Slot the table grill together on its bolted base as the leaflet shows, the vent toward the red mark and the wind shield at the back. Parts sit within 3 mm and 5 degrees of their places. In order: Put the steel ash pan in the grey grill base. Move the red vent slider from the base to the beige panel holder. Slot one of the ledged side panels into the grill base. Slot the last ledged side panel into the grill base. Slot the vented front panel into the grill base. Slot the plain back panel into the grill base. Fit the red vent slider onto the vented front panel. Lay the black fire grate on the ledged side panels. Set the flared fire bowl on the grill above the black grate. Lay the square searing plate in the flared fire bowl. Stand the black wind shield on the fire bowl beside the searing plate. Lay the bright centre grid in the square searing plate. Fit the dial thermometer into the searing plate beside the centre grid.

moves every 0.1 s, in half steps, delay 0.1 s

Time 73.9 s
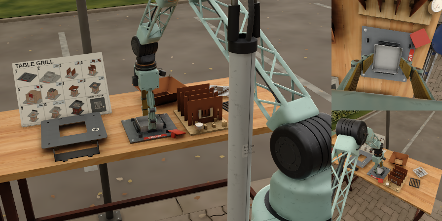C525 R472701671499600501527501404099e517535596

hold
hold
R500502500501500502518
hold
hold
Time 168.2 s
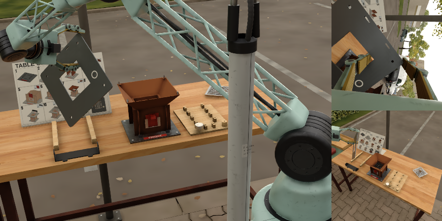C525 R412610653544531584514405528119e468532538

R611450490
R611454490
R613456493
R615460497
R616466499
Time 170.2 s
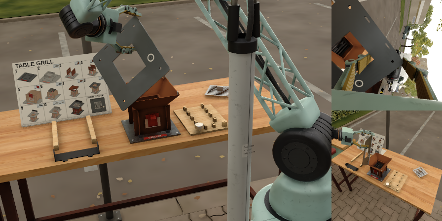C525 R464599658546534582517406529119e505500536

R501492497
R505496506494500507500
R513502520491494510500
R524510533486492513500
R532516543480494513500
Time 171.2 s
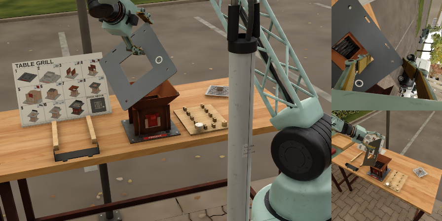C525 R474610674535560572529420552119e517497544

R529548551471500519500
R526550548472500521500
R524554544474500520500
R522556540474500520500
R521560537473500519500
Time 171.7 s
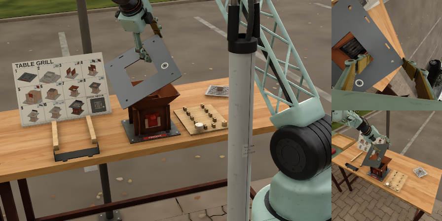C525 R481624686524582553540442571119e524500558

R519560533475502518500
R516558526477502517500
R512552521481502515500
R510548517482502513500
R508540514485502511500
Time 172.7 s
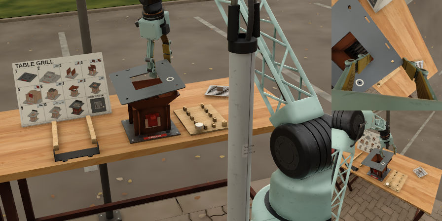C525 R487650697505598519549480585119e531516585

R502524505492500506500
R502520504492500506500
R503518501494502505500
R502512499495502504500
R501510502
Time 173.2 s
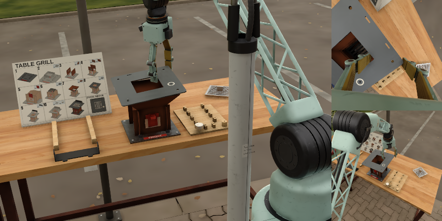C525 R488657698501599513549488586119e532521591

R500512500496500502500
R500512500
R499512498498502501500
R499510498498502501500
R499512498496500502500
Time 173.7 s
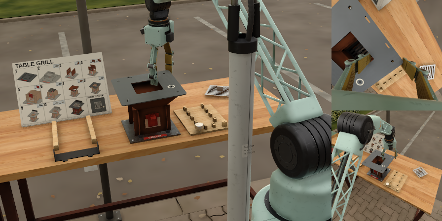C525 R488661698499600509550493587120e533524594

R499512498497500503500
R500510500499500503500
R502508499499502503500
R500512500
R499512498
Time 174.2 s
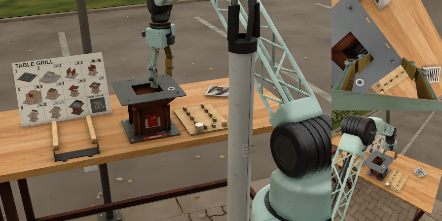C525 R488664698497600505550497587120e533527597

R499514498500502500500
hold
hold
R500518500503502497517
hold
hold
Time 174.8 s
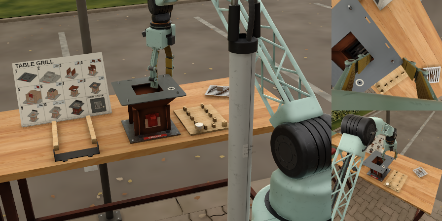C525 R488664698497600506550496587120e533527597

R502508499
R501498497502500499500
hold
hold
hold
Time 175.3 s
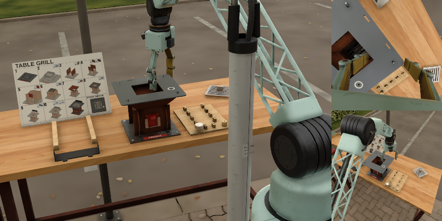C525 R488667698498600507550495586137e532527597

R500478500
R499454498500500500495
R495430494497502499500
R490424487493506499483
R472422471488510497500
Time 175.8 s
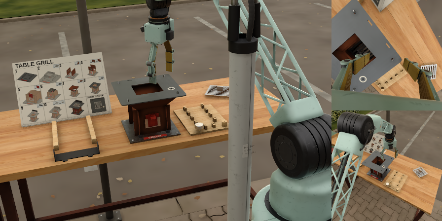C525 R487656697498600507551495586129e533524594

R455424452485514496485
R437438436484518494500
R430454426482518493485
R423470421480518494500
R420482420479520492485
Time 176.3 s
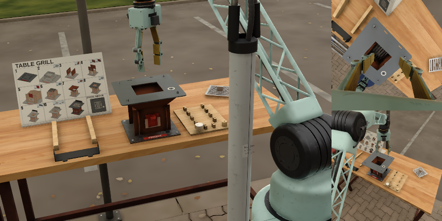C525 R474640683502600495562503578096e527521589

R419494418479520492500
R419504418477520493485
R421514417476520491500
R420520420476520491485
R420530420478520490500
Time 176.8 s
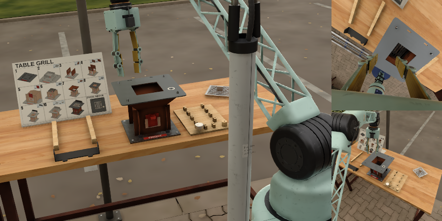C525 R454640663507597479576509565069e514527587

R426538422478522490486
R426548423477522488500
R428556427477520488486
R432566432479518487500
R438576436481518487490
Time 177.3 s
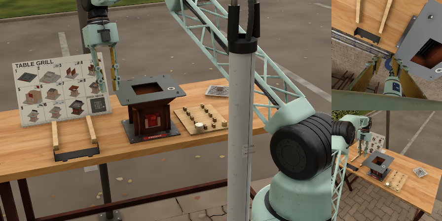C525 R435650644512592462587509549038e499540588

R447586445481520487500
R455594452482518488500
R463602462483518490500
R474606470484516489500
R486602482486514489500
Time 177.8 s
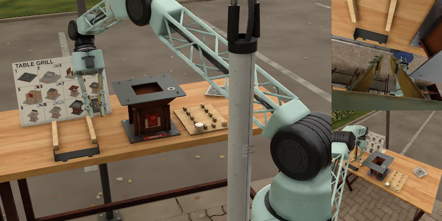C525 R423673631516583447594503534030e485562593

R491590489490510491500
R495566494494508496500
R499542498
R500522500
R500512500501500502500
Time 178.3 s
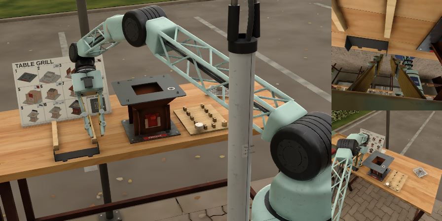C525 R421690629517578441596499528030e480580598

R500508500
hold
R500502500
hold
hold
R498516501
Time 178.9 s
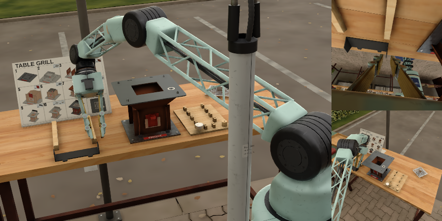C525 R421693629517579441596500528030e480581598

R498532501
R498542501
R498538501500502500500
R498534501
R500532500
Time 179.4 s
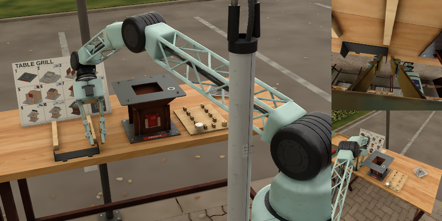C525 R421699629517579441596500527030e479585600

R499518498
hold
R500498500
R501500502500500500470
hold
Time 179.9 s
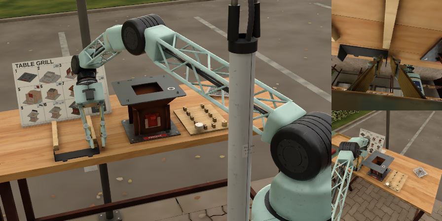C525 R421704629517579441596500527030e478588600

R500500500
hold
hold
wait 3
R500478500
R500456500503500503500
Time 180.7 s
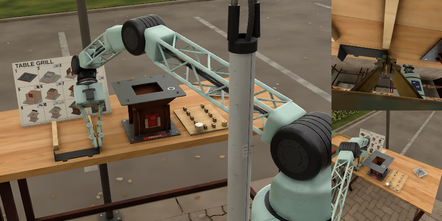C525 R421704629517579440596500527003e478588600

R501430502509500509500
R502420504512500517500
R504412509516502521500
R508412512520502524500
R510414513521502523500
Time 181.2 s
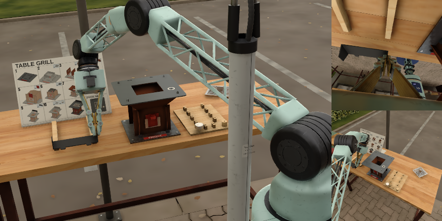C525 R421688630509584447596506526003e484567595

R514414518523502523500
R518414520524502524500
R525412526527502525500
R529414531528504525500
R534418537532504523500
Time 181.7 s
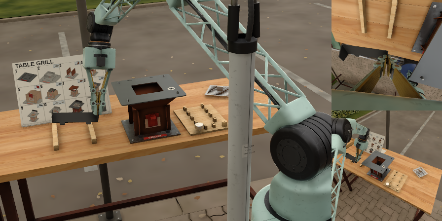C525 R425667634489593466594521527003e501533583

R538424542533504520500
R543430547533504520500
R547438551534506518500
R552444553535506515500
R556448556536506512500
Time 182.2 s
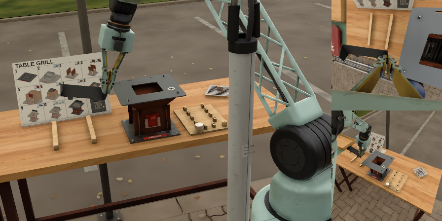C525 R435649646470595495591530530003e521508568

R558458562535506510500
R561464567537508510500
R566470569538508507500
R569476570539508504500
R573484575538510501500
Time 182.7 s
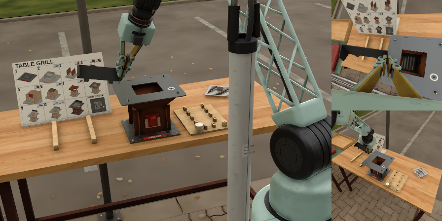C525 R451638662462588528590528533003e535496558

R575492580537512499500
R576498582538510496500
R577506584537510494500
R581516582535512491500
R582528580533512490500
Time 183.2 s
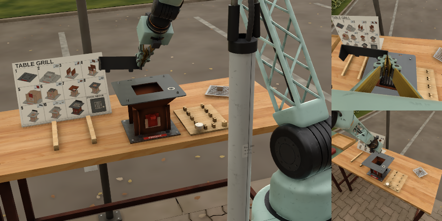C525 R470636682467575558593516533003e541494557

R572536573528510490500
R557542560522508490500
R537540538515506493500
R517536519509504496500
R502528505
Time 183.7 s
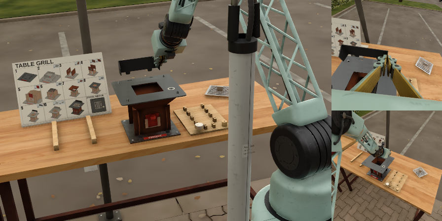C525 R486643697476563574596502529003e540500568

R496522502
R498514501
R500508500
R500506500
hold
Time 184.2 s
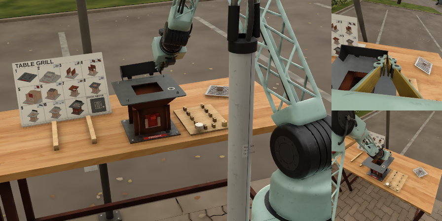C525 R487649699478562576596499528003e538503572

hold
hold
hold
R499502498500500504500
R501506497499498507500
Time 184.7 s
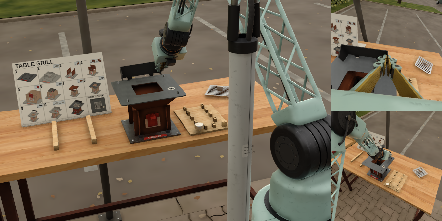C525 R487650699478562576596500528003e538503572

R501508497
R502508499
hold
R500502500
R498498501
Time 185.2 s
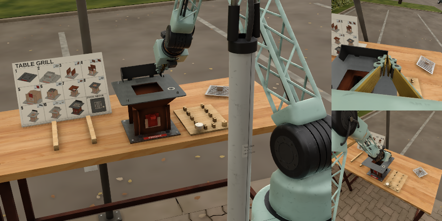C525 R487652699476562575596502529003e538504573

R498498501
R499500503
R499500503
R500502500
R499504498
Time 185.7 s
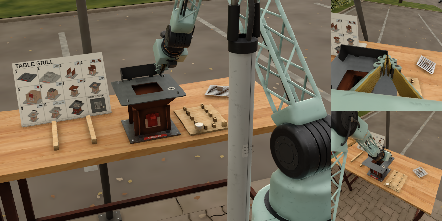C525 R487652699476562575596502529003e538505574

R501508497
R502510499
R502508499
R502506499
hold
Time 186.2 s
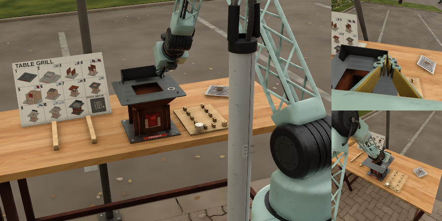C525 R487654699476561575596502529003e538506575

hold
hold
R500504500500500500518
hold
hold
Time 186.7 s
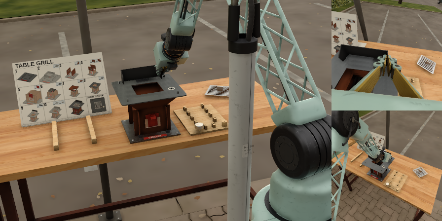C525 R487655699476561575596502529004e538506575

hold
hold
hold
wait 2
R500476500
R502452499
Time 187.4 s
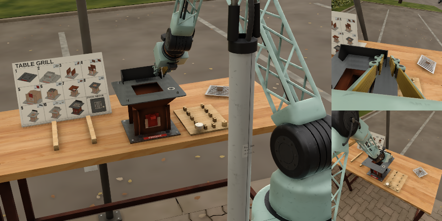C525 R487655699476562575596502529024e538506575

R506430504499496498500
R515430513498494495503
R538444536495492489500
R564462555491490484500
R577494571486486482500
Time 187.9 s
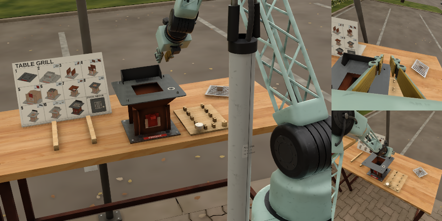C525 R491640702476564573595498532026e544499568

R579512570483486481500
R565520557486488484500
R547520541491490489500
R537516529492490492500
R537518529492492492500
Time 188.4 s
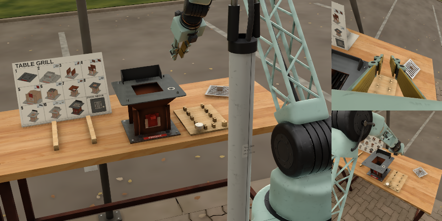C525 R507642717478576562589490544027e554503578

R543524538490488491503
R555534550485482487500
R572546562482476484500
R574552568480472485500
R572550564481472487500
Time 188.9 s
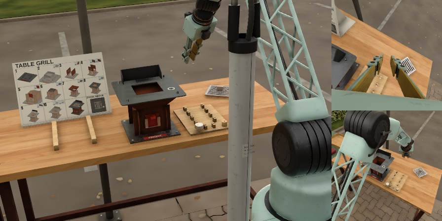C525 R523651730479586546579488560030e560512591

R572552562482472488500
R570558563482470488503
R570560563484470489500
R567562562485470491500
R563560557489472494500
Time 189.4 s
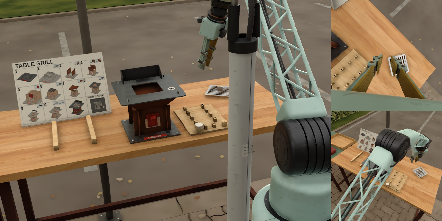C525 R541665745479595523559493581033e569537615

R559560555491474495500
R552558549494478496500
R550558548496480495500
R546560545498480495500
R539562539498480496500
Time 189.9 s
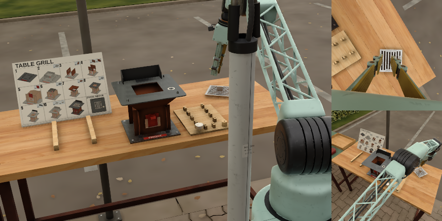C525 R556679758479597509539499592033e577569633

R529558531499486498500
R514548518500492500500
R503534507
R497518503
R497510503
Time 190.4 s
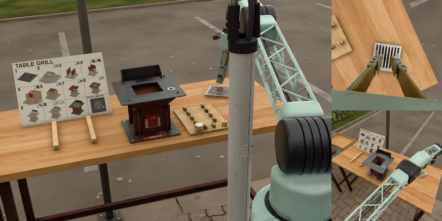C525 R561690763480598505530501595033e581592641

R498506501
hold
hold
hold
R499514498
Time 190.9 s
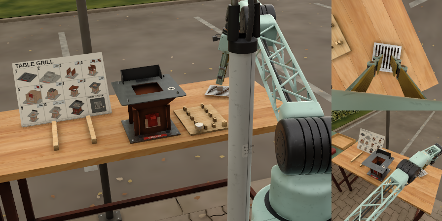C525 R561692763480598506530500595033e581592641

R501528497
R501538497
R502534499502500499500
R500530500
R499526498
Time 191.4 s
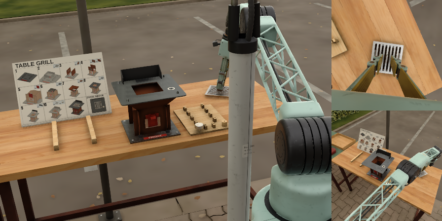C525 R561699763480598506530500595033e581593642

R500516500
hold
hold
R500500500500500500467
hold
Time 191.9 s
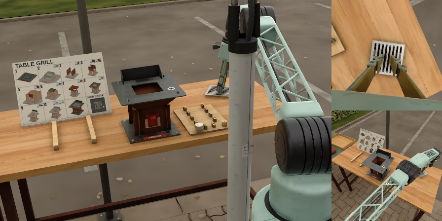C525 R561702763480598507530500595033e580593642

hold
hold
hold
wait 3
R497478499500502500500
R493454494499504498500
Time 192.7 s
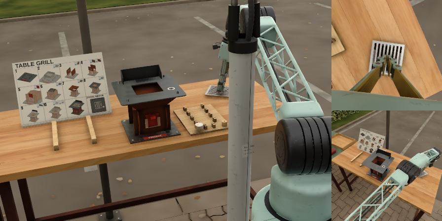C525 R561702763480598507530500595006e581593642

R479424479499510498500
R463412462499516498500
R453406449499520498500
R449408444497520497500
R445414441495522498500
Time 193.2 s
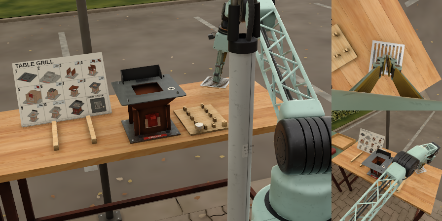C525 R555686756481598510541499591006e576571634

R443418440495522498500
R443416440496524500500
R443418440496524500500
R442420438496526500500
R439422437497526499500
